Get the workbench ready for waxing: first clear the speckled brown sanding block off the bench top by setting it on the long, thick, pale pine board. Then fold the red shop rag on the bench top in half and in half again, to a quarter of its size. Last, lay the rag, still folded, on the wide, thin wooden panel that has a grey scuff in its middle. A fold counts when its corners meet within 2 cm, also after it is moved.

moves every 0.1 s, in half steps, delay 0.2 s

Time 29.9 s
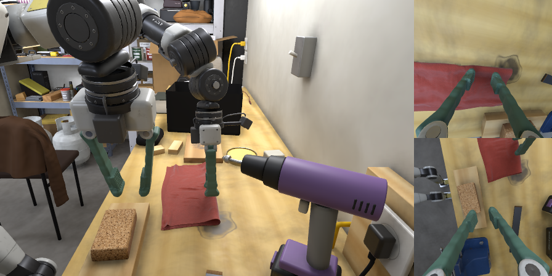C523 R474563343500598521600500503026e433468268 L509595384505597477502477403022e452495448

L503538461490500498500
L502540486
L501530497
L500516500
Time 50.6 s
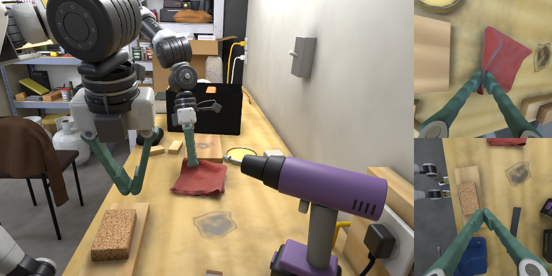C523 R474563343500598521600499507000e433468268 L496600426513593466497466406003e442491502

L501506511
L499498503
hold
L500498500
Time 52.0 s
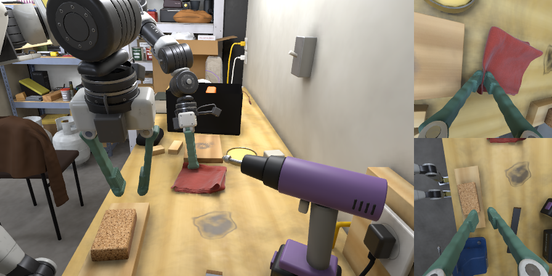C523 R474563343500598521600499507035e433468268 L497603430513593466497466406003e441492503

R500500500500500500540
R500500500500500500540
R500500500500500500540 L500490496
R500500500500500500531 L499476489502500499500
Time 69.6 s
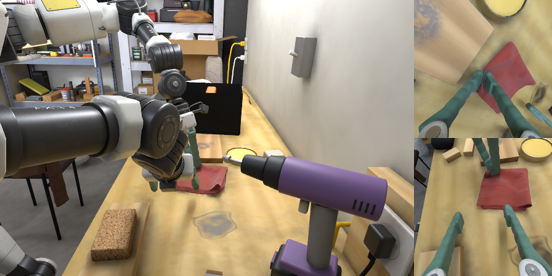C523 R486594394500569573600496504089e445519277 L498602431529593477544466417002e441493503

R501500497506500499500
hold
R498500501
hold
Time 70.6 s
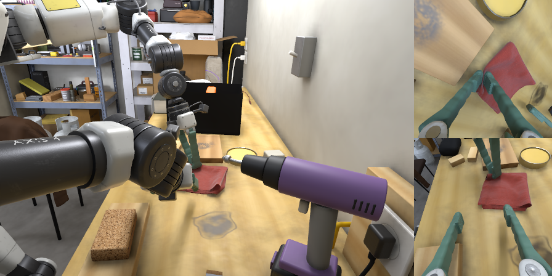C523 R485594393500564577600495504089e443522274 L498603431529593477544466417002e441493503

R494470465485500501500 L497458481506500504500
R489458450479500502500 L497446475510500506500e511454459
R486454440476504505500 L494436470511498508500e511448450
R485460434473508509500 L491432464509496509500e508450449
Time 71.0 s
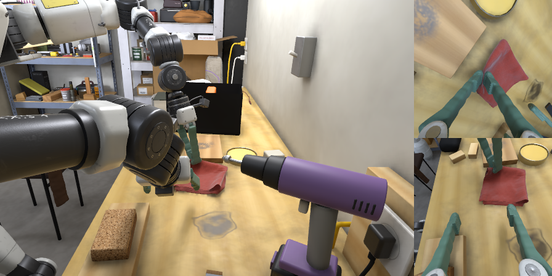C523 R484588385500572570600495505109e443513270 L498594427526595481545471416002e443487498

R485472434474512511500 L490428461507494510500e506448444
R484478439475516512500 L489422459508492512500e504446436
R484484441476520514500 L486424458508492512500e501448437
R484484441478520513500 L488424457507492510500
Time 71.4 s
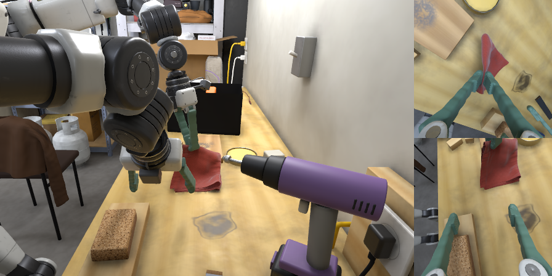C523 R481581371500584555600503495109e441501267 L496578418520597488551480416002e444475486

R485484447478518511500 L488424457508488512500
R487488455480516510500e497464504 L486432458506482513500
R491492469486512507500 L491458469503474510500
R495496480491506504500 L495486480497468508500
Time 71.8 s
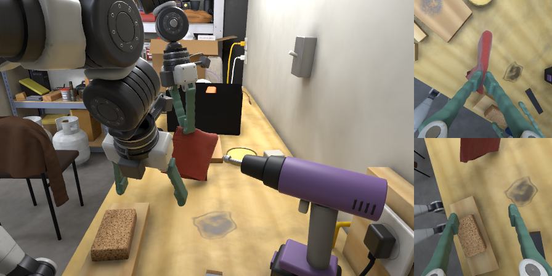C523 R477578359500591541598509480109e439494266 L493561409512599495560488421002e443466472

R501498493496502502500 L497500486495464507500e505504482
R502500499 L498502487495464507500e498492483
L497502488497464508500e498494483
L497502488497464508500e505508487
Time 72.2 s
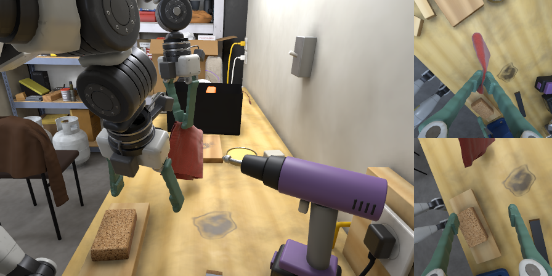C523 R477577357500593538597510476109e439492266 L492560405507600495579491440002e443465467

L497500486496464506500e504506489
L497502488496464506500e498494487
L495504489497464508500e499496485
L496502487497464508500
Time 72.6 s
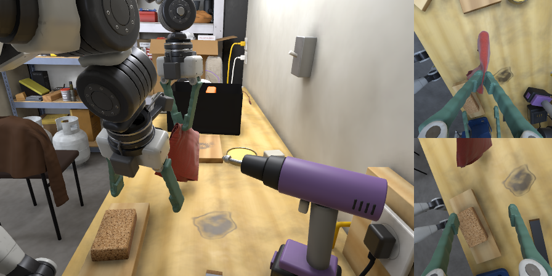C523 R477577357500593538597510476109e439492266 L491560402504600494593494464002e444465463

L498502487499464507500
L498502487499464507500e502504486
L497502488500464509500e498496483
L496500487500464509500e501502484
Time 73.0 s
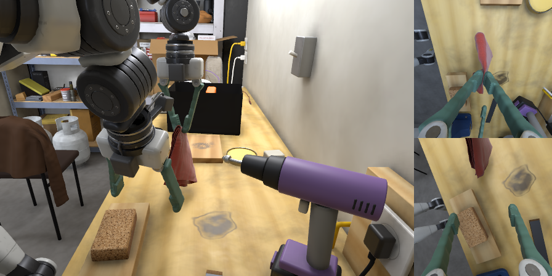C523 R477577357500593538597510476109e439492266 L490560399500600493600500492002e444467460

L496500487499464507500e502504486
L497502488499464507500e499498485
L497502488500464509500e499500485
L497502488500464509500
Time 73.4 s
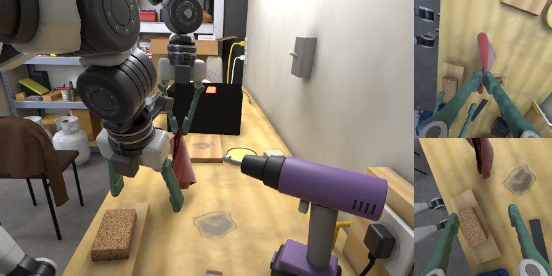C523 R477577357500593538597510476109e439492266 L489561397495600492598506519002e444466457

L496504487502464508500
L498500487502464508500e499500480
L496500487502466508500e497496481
L497500488502466508500e501504484
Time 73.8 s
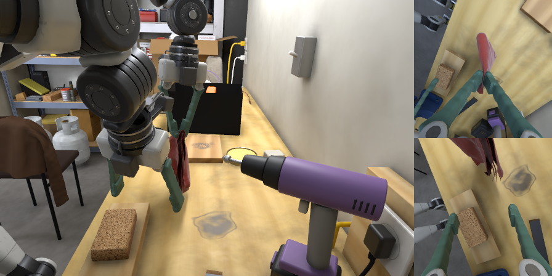C523 R477577357500593538597510476109e439492266 L488561394491599491588512546002e445468453

L496502487502464508500e500504478
L497502488504464509500e499504480
L497502488504464509500e500506482
L498502487504464507500e502508486
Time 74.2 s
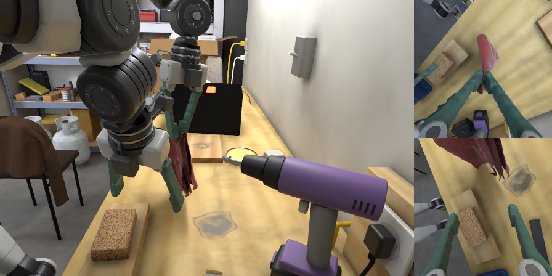C523 R477577357500593538597510476109e439492266 L488561391487599491572516568002e445468449

L497502488504466507500e504514485
L497502490504470507500e506522486
L496502493503480505500e507524488
L497500495502488504500
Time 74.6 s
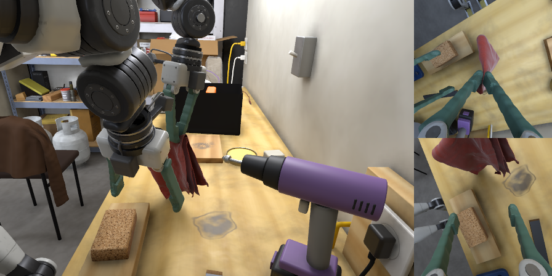C523 R477577357500593538597510476109e439492266 L487562388484598490551517585002e446472446

L499500498501494502500
L500500500
hold
hold
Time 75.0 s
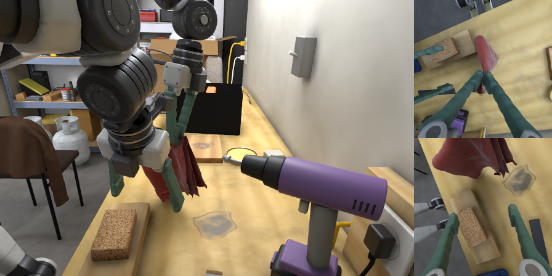C523 R477577357500593538597510476109e439492266 L487562388483598490545517587002e446473445

hold
hold
hold
hold
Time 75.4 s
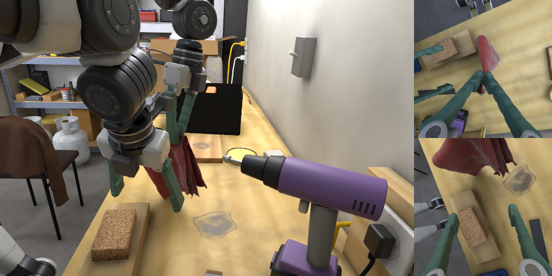C523 R477577357500593538597510476109e439492266 L487562388483598490546517587002e446473445

hold
hold
hold
hold
hold
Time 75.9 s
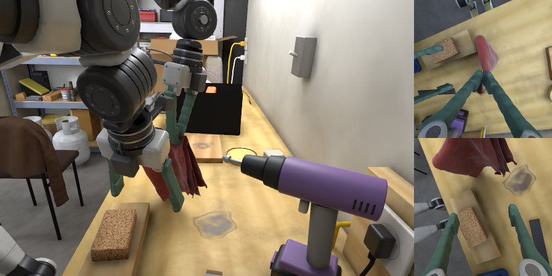C523 R477577357500593538597510476109e439492266 L487562388483598490546517587002e446473445

hold
hold
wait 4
L500502491496496502500
L497504481493492499500
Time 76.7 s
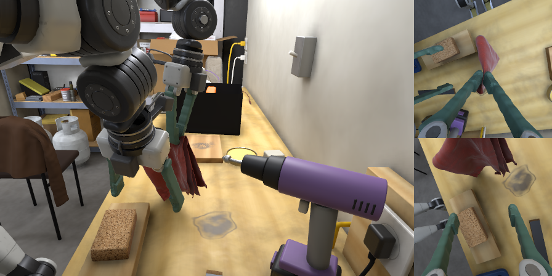C523 R477577357500593538597510476109e439492266 L487562388483598490546517587002e446473445

L496506469488490499500e506504530
L493508463484488499500e508510539
L496512482485486501500e512522552
L500516513488486503500e513526563
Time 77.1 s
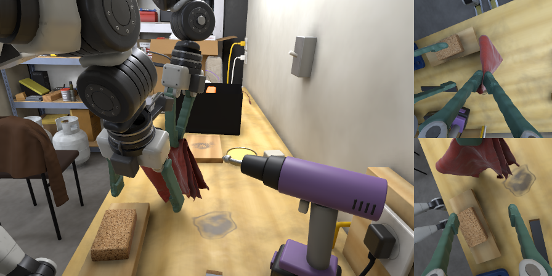C523 R477577357500593538597510476109e439492266 L486563383484597483540522589002e447475450

L504522549494488505500e508522567
L505526573499490507500e504514567
L503532579501494506500
L504534572503498505500
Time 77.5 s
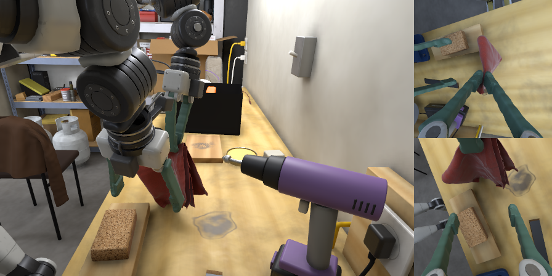C523 R477577357500593538597510476109e439492266 L486567388484595474531529590002e449480464

L505538564503498505500
L505544560503500505500
L504546554
L504544549501500502500
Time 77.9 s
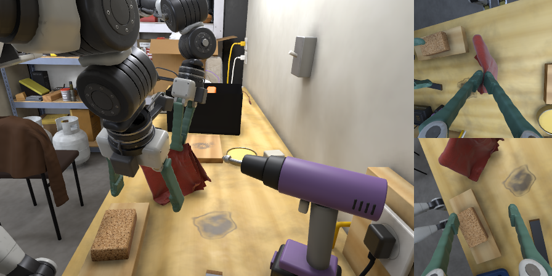C523 R477577357500593538597510476109e439492266 L487575404481595475527530591002e449485473

L503544543
L503544538
L502544537501500502500e499518516
L502544537499500503500
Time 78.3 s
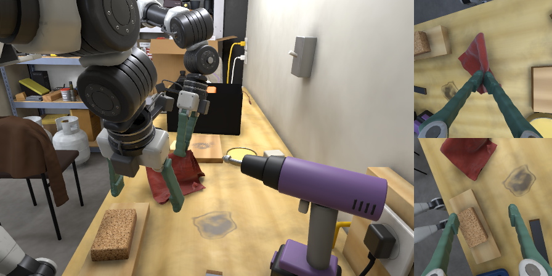C523 R477577357500593538597510476109e439492266 L488585414479595475528530591002e449491479

L504542536
L502544537
L503538534
L503532530500500500500
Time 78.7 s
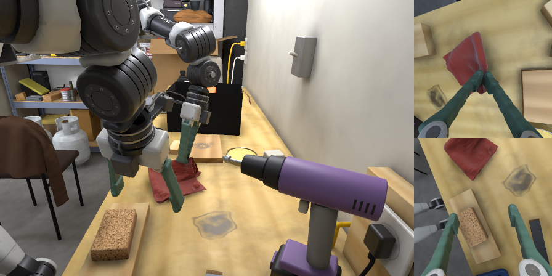C523 R477577357500593538597510476109e439492266 L489595423478594475527531591002e449496483

L503526525
L503520519
L500510509
hold
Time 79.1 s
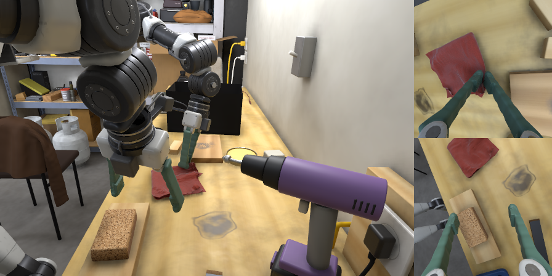C523 R477577357500593538597510476109e439492266 L489602429478594475527531591002e449499485

L500500500
L500500500
hold
Re504514500
Re504528498
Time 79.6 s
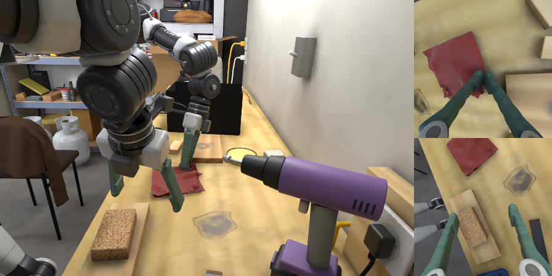C523 R477577357500593538597510476109e439492266 L489603429478594475527531591002e449499486

Re504534498
Re504536500
Re502532499
R501502502498502501460e505528506
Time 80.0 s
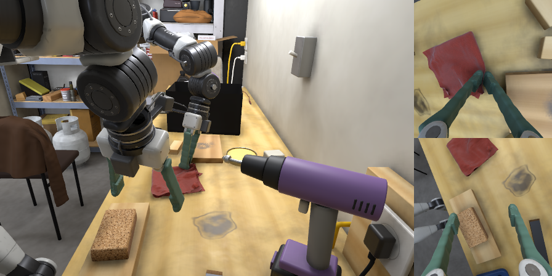C523 R477577357500593538597510476109e440499265 L489603429478594475527531591002e449499486

R506504513498504501460e511510517
R511510528496508500460e518496533
R522516549492514502460
R532526569488520503460
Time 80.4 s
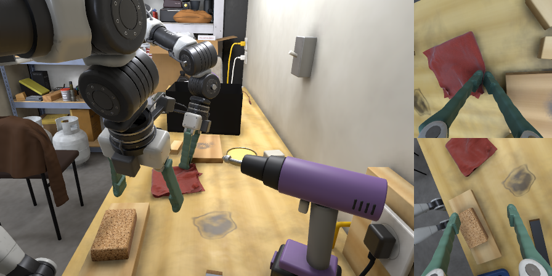C523 R478578358500593537596510474092e442502269 L489603429478594475527531591002e449499486

R539530584487526502469
R541532589487528500500
R541532589487528500500
R539532590487528500500e518498636
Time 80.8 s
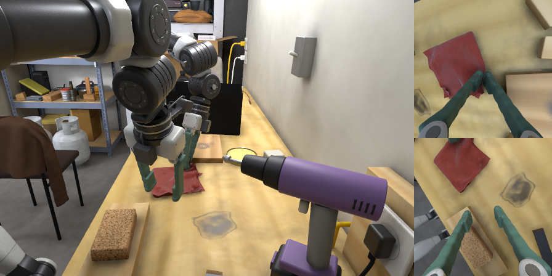C523 R485584374503596528590509458040e451503292 L489603429478594475527531591002e449499486

R540530587486528498500
R540530583487526495500
R533536573489524496500
R527538556494518496500
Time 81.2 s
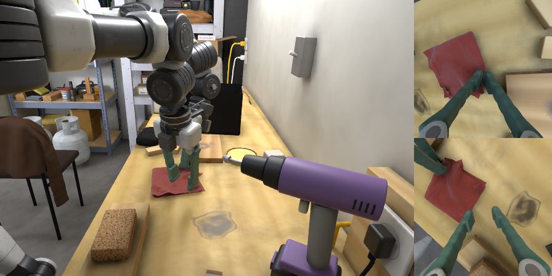C523 R494591394507598517579504439040e453503323 L489603429478594475527531591002e449499486

R519538529496510497500e486532554
R510536506e494534519
R508528494
R511520490501500497500
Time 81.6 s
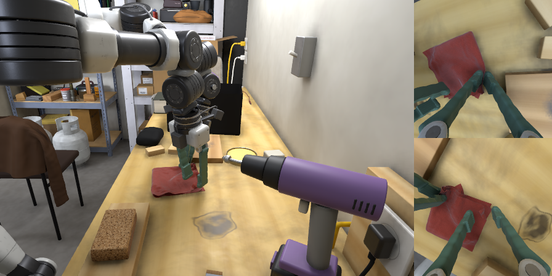C523 R499599404510599511572501431040e450509338 L489603430478594475527531591002e449499486

R515512486
R518504482
R518500482
R516502483
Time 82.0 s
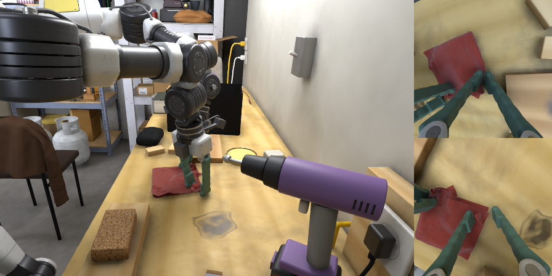C523 R501603401511599511572500431040e450511337 L489603430478594475527531591002e449499486

R514504484
R513504485
R511504486e502492495
R510504484
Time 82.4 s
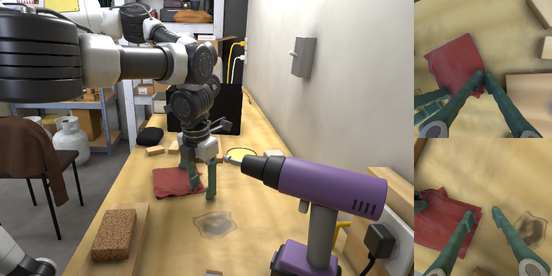C523 R505603398511599512572500431040e450511336 L489602429478594475527531591002e449499486

R510504484
R507502488
R505490491
R502476495e502474490
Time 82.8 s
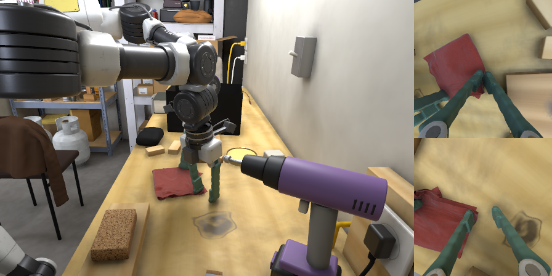C523 R506603395510599512572501431040e451510334 L489603429478594475527531591002e449499486

R496462493503496496500e507464465
R490458489506492495530
R486468485513486491500
R480482483517482489500
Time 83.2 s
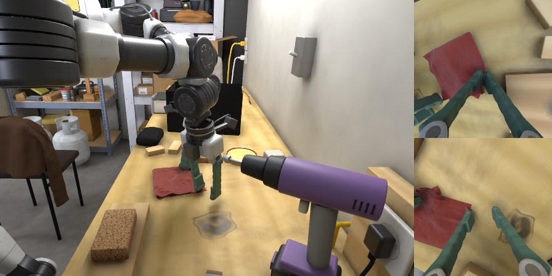C523 R506597393512598513574500432040e452504327 L489603430478594475527531591002e449499486

R478488482519480489500
R478486486519480489500
R478486486518482487500
R480486487518484487500
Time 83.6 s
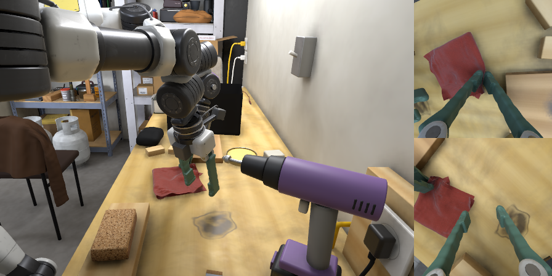C523 R502592390518595527582500443070e453505304 L489603429478594475527531591002e449499486

R485492487513488489500
R492494493508492494500
R496498500
R498500501
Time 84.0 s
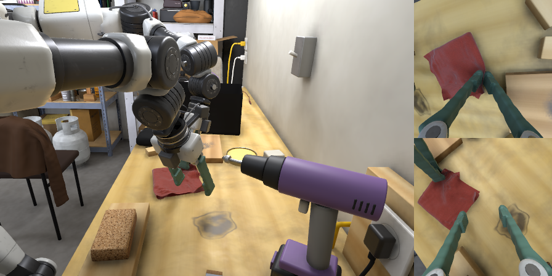C523 R498590387524589539588498452070e450508290 L489603429478594475527531591002e449499486

hold
hold
R496496495498496496500 L501488493
R491490491496492493500 L502476486501500497500
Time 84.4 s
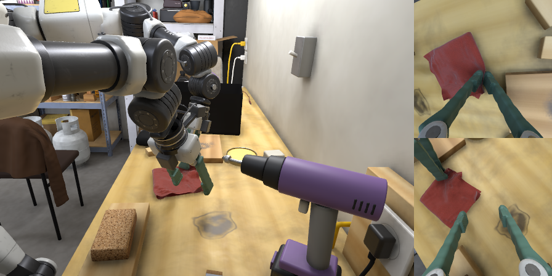C523 R498589387523589540588498453070e450508290 L489603429478594475527531591002e449499486

R483482484494486487500 L503460479504500494500
R473474477491480482500e490470467 L502450472505498493500
R469466473489476478500 L505446469505500491500
R466464472489474477500 L504446467503502492500
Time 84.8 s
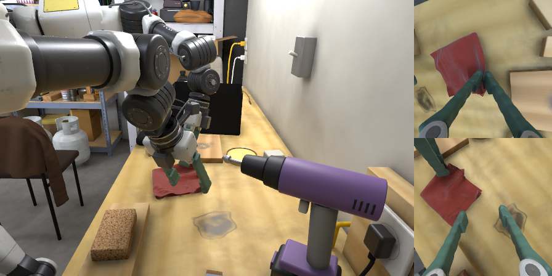C523 R495587384527588539591490460070e449504285 L490596426481595477528528592002e449494485

R467466474487474478500 L507442468503502492500
R471472476485474478460 L506440466503504492500
R478482486484472481460 L505440464503510492500
R484492494483472484460 L507438461502512490500
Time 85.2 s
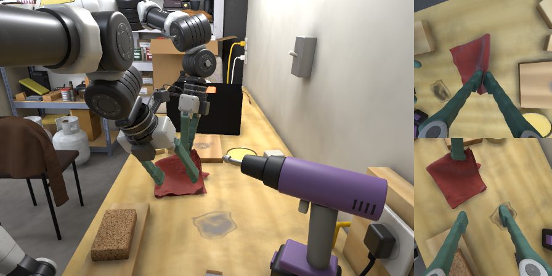C523 R488579378535586537594470481070e446497279 L491583419487597479531524592002e448487482

R489498501483472484460 L507436461502514490500e495454467
R490500503483472484460 L506438462500516491500e493454468
R489500505483472484469 L507446465500520491500e492458470
R489502505481472485500 L507458472499526489500
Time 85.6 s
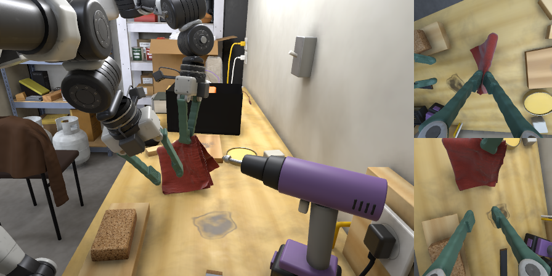C523 R484577377539585534590457505024e446494280 L492569410492598482542520589002e447477474

R491502504481472485500 L506476481499532489500
R489500505482472486500 L504490489497534490500
R489500505480472487500e506478522 L505494491496536491500
R491500504480472486500e505478524 L505494491497536490500
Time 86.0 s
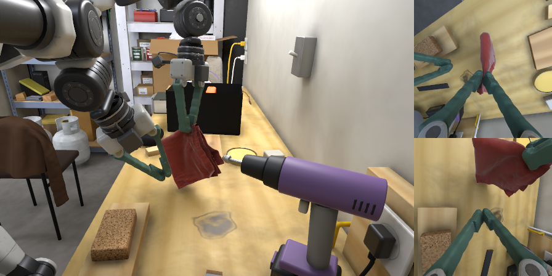C523 R482577378542585531580449531000e447491284 L493562405496598482561516578002e446472471

R491500504481472485500e503484521 L503494492497536490500
R490502503482472486500e505482520 L502494490497536488500
R490502503480472487500e504486522 L502496490497534490500
R492498506480472487500e506486526 L505494491497534490500
